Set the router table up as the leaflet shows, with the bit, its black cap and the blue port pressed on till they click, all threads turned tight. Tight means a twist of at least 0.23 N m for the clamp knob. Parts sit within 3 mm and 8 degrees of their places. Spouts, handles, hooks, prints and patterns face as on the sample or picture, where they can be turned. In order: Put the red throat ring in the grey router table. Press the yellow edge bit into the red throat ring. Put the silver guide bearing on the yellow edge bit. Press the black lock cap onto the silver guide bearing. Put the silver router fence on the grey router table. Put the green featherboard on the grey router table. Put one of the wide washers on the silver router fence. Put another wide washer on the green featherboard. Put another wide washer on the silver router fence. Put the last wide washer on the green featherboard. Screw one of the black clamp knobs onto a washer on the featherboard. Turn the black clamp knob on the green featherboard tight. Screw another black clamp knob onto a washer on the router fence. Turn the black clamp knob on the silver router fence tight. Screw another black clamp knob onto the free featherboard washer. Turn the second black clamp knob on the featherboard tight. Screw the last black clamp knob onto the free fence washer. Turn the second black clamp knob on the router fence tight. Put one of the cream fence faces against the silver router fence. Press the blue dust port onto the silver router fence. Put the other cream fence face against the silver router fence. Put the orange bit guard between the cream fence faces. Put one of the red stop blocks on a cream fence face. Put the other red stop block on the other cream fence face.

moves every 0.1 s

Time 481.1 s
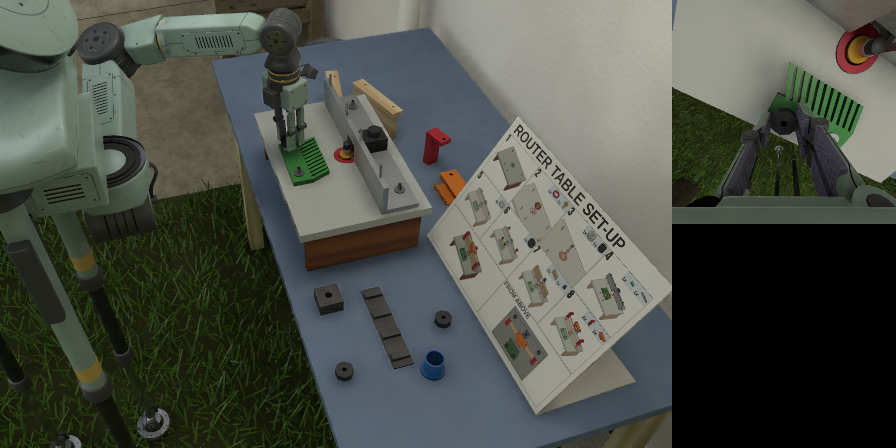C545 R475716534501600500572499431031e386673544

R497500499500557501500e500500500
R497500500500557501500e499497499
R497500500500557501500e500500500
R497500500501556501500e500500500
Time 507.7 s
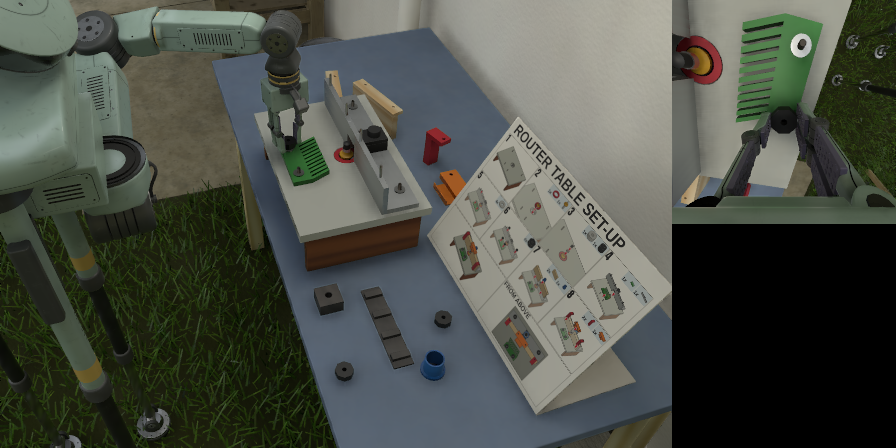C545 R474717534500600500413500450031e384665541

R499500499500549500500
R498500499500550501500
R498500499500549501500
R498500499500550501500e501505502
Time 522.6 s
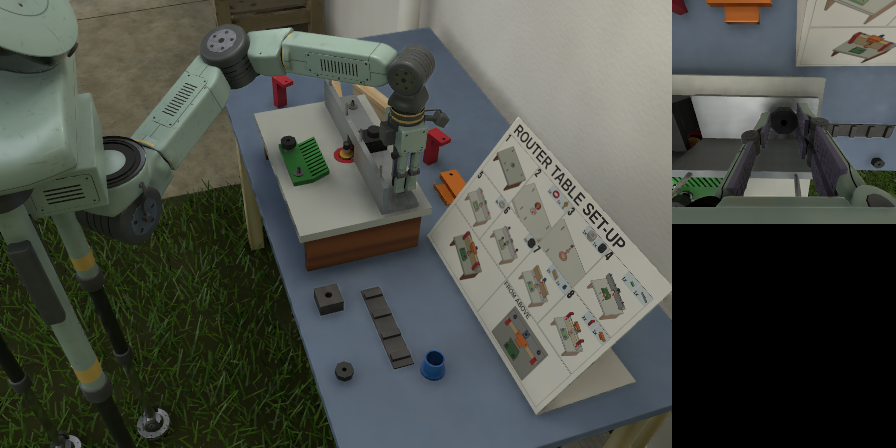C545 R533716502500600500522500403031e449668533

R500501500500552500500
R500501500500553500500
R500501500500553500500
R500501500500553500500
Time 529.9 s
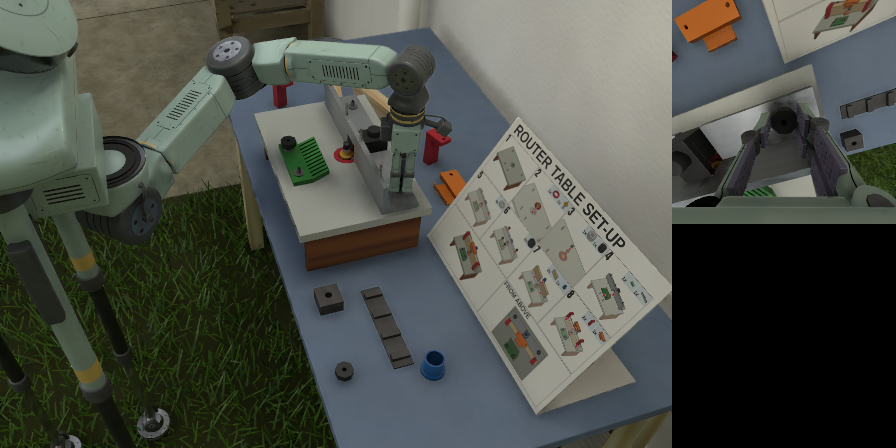C545 R533716502500600500485500401031e451675534

R500500500500556500500
R500500500500556500500
R500500500500557500500e500500500
R500500500500557500500e498493499
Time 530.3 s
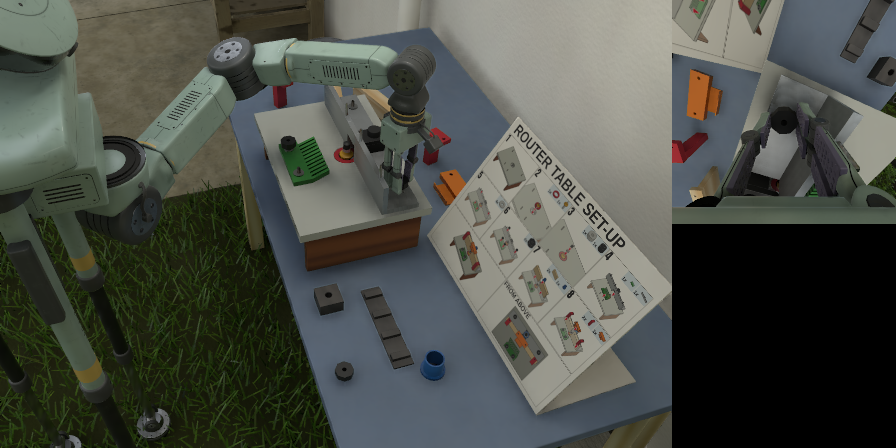C545 R533716502500600500417500444031e451675534

R500500500500557500500
R500500500500557500500
R500500500500556499500e499498500
R500500500500557500500e498494499
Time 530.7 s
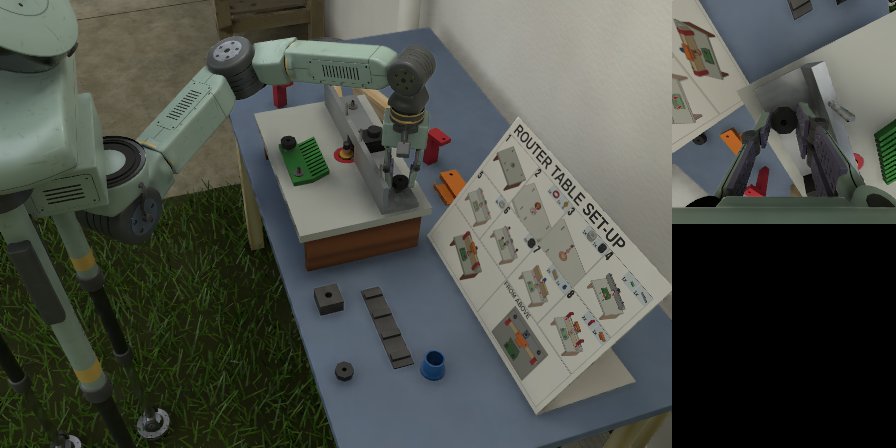C545 R533716501500600500403500524031e451675534

R500500500500556500500
R500500500500556500500
R500500500500557500500e499498500
R500500500500557500500e497495500
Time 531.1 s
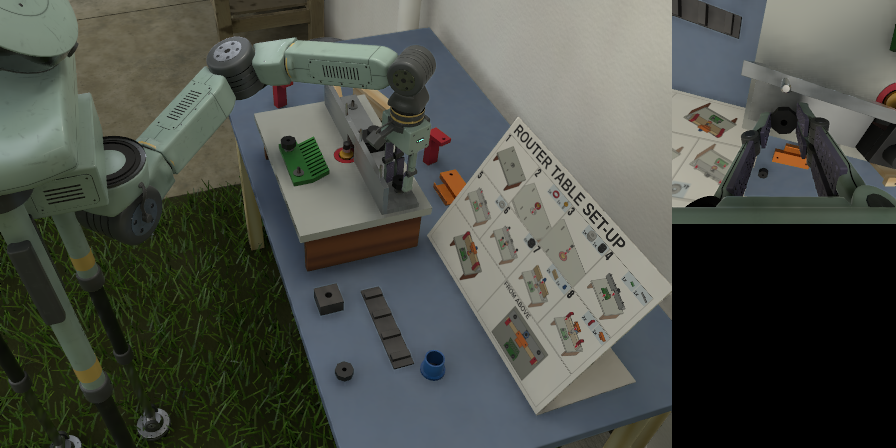C545 R533716502500600500451500587031e451675534

R500500500500557500500
R501500500500558500500
R500500500500547500500
R500500500500531500500
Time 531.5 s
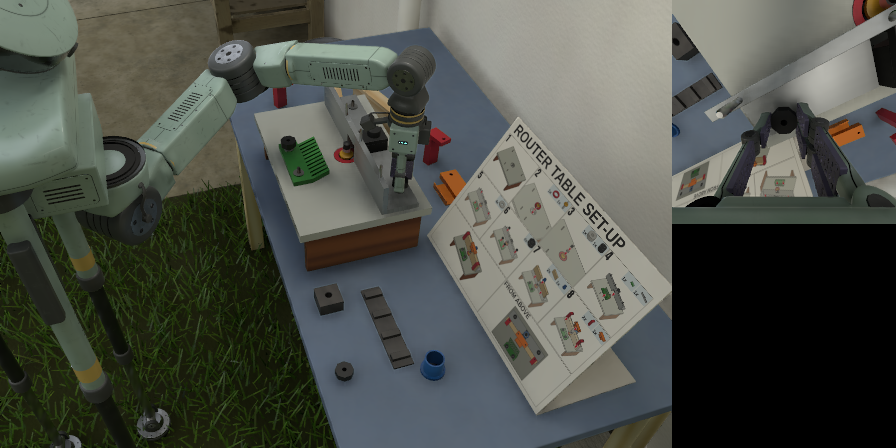C545 R533716502500600500523500597031e452677534

R500500500500515500510
R500500500500506500500
hold
hold
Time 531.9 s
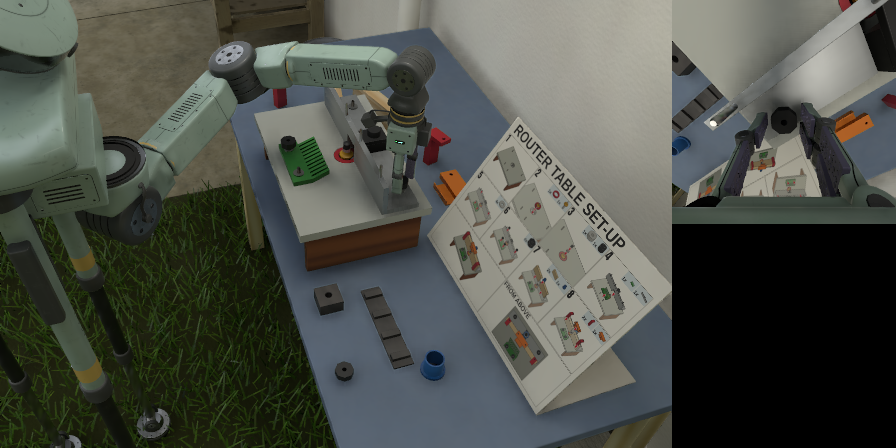C545 R533716502500600500531500595041e452677534

R500500500500487500500
R500500500500465500500
R500500500500449500500
R500500500500445500500
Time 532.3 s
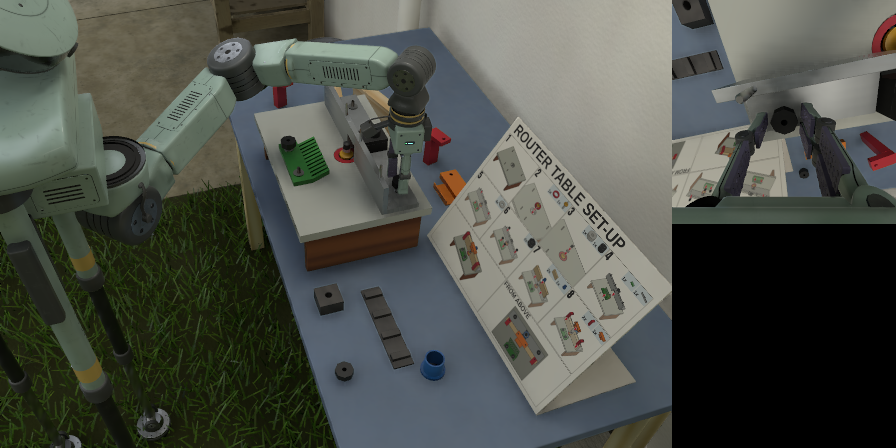C545 R533716501500600500489500599041e451675534

R500500500500443500500
R501500500500444500500
R500500500500444500500
R500500500500443499500
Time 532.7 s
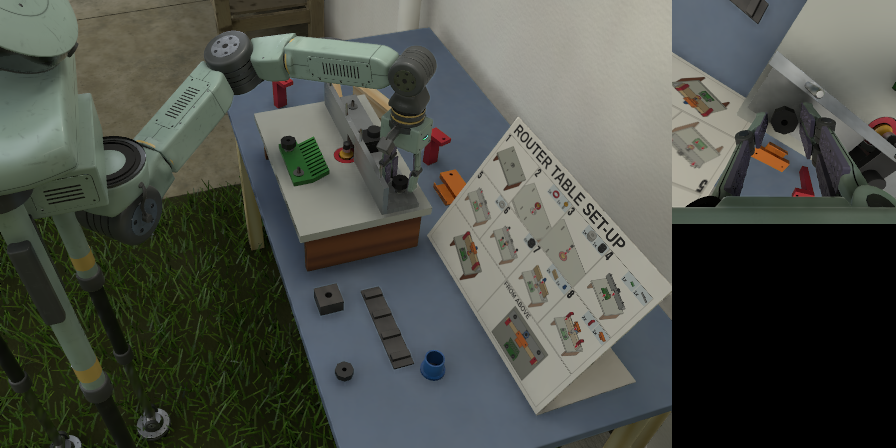C545 R533716501500600500413500550041e450671533

R500500500500443499500
R500500500499444500500e497485496
R500500500499445500500
R500499500500443500500
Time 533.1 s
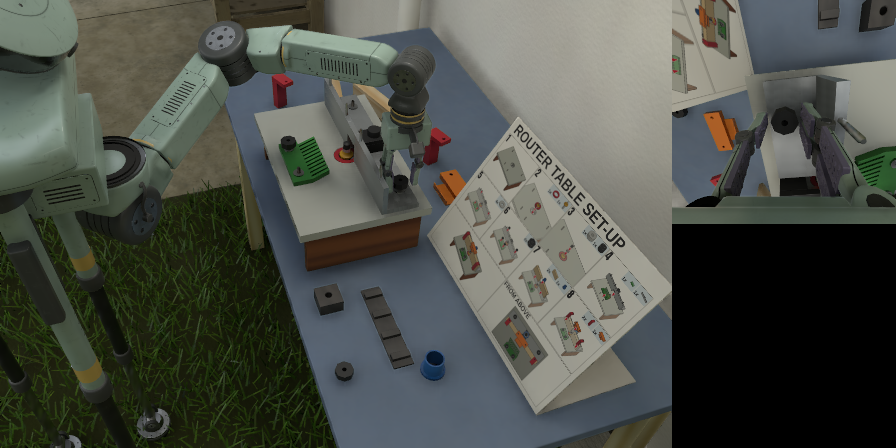C545 R533717501500600500404500471041e449666532

R499500500500443500500e499499500
R500500500500443500500
R500501501500444500500e500502501
R500499500500444500500e501503501
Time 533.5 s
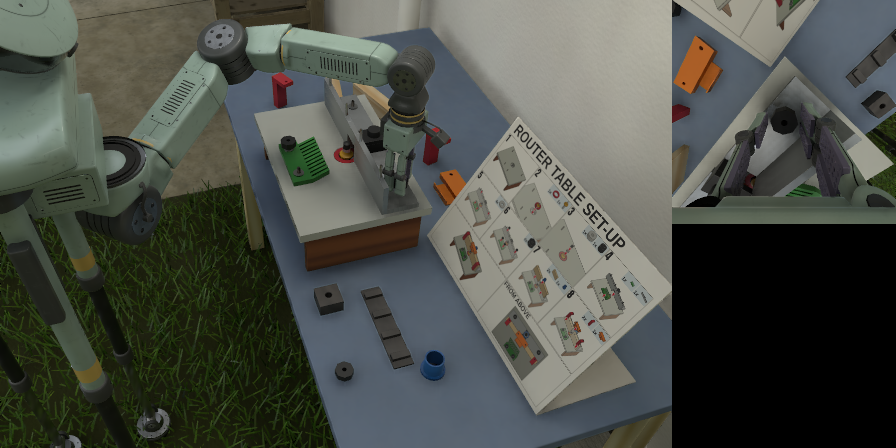C545 R533716502500600500448500414041e448664532

R500500500500443500500
R500500500500443500500e500500500
R500500500500443500500e501503501
R500500500500444500500
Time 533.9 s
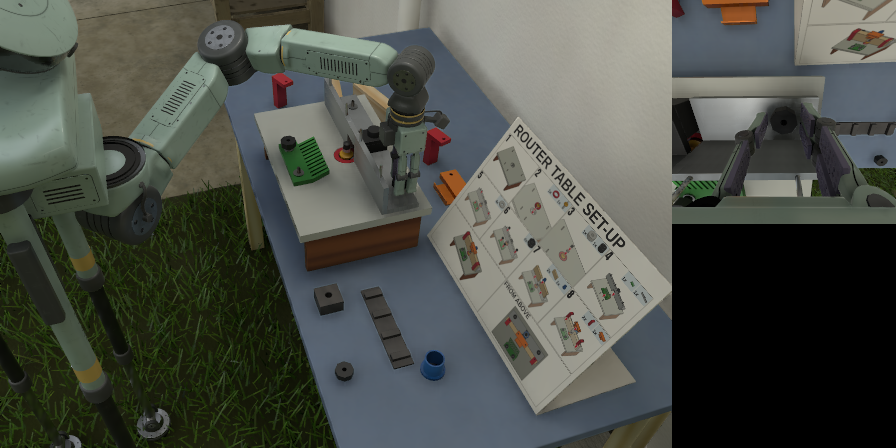C545 R533717502500600500539500408041e448665532

R500500500500444500500e501501500
R500499500500444500500
R500501500500444500500e500500500
R500500500500443500500e501503501
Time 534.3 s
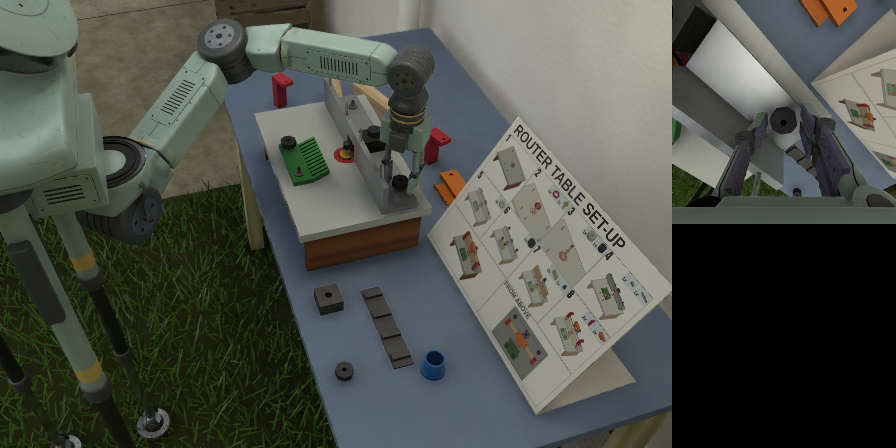C545 R533716502500600500590500457041e448664532

R500500500500445500500
R500500500500444500500e501500500
R500499500500453500500e501504501
R500500500500469500500
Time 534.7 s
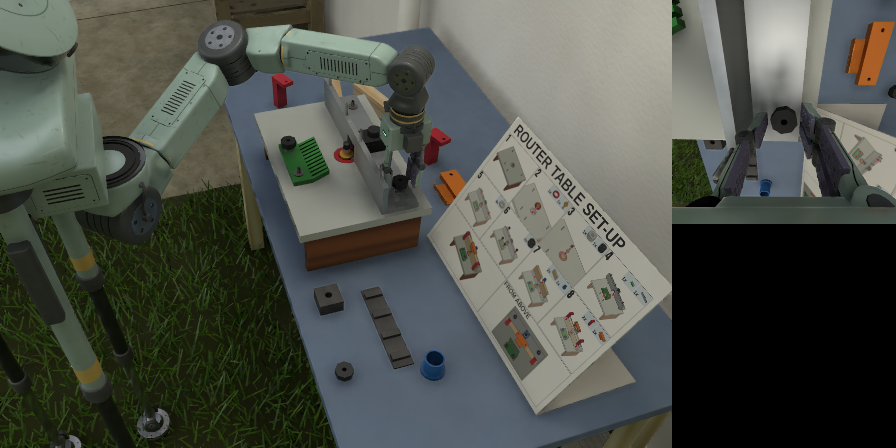C545 R533716502500600500593500537041e448665532

R500500500500485500500
R500500500500494500500
hold
hold
hold
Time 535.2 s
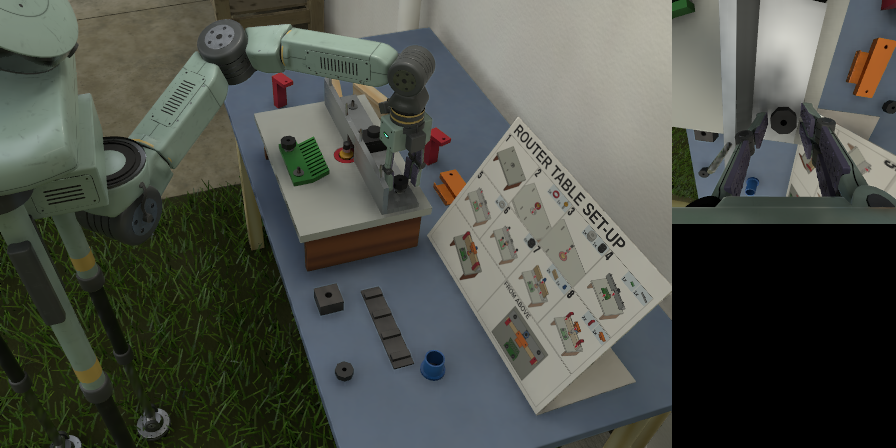C545 R533716502500600500589500545041e448665532

R500500500500500500486
hold
hold
hold
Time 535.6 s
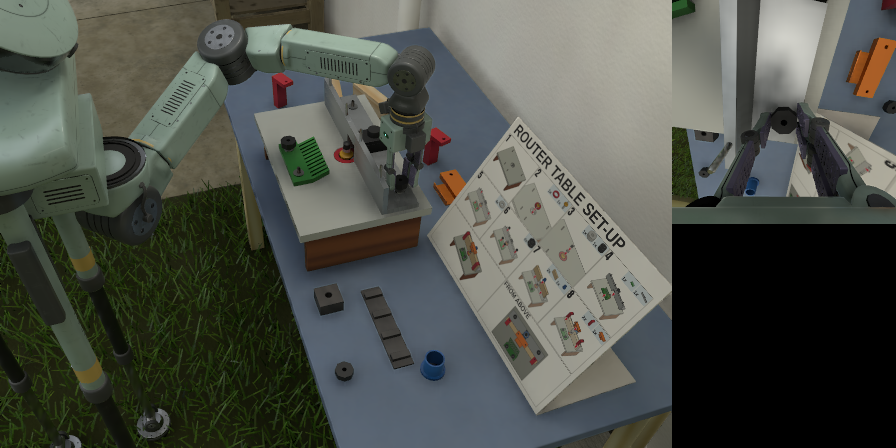C545 R533716502500600500589500545032e448665532

hold
hold
R500500500500513500494
R500500500500535500500
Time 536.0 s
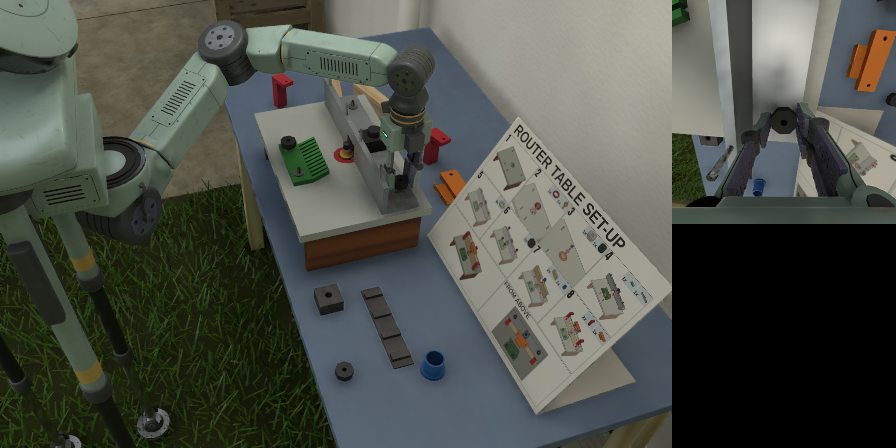C545 R533716502500600500594500533032e448665532

R500500500500550500500
R500500500500556500500
R500500500500556500500
R500500500500556500500
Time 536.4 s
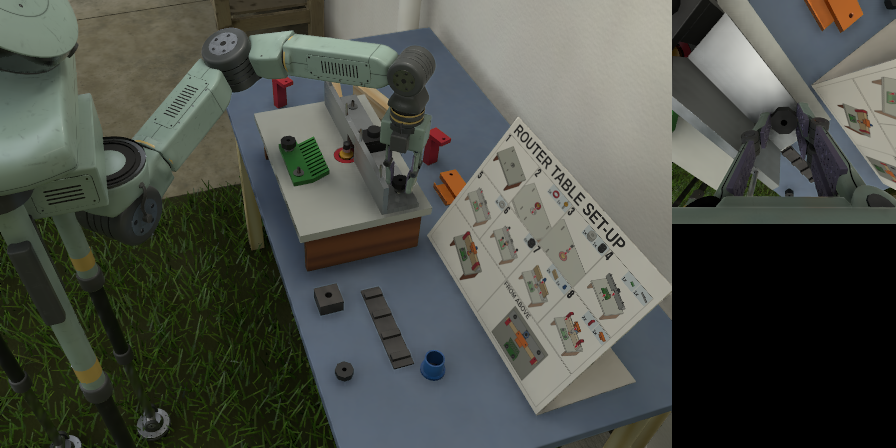C545 R533717502500600500589500454031e449670533

R500500500500557500500
R500500500500556500500
R500500500500556500500
R500500500500557500500
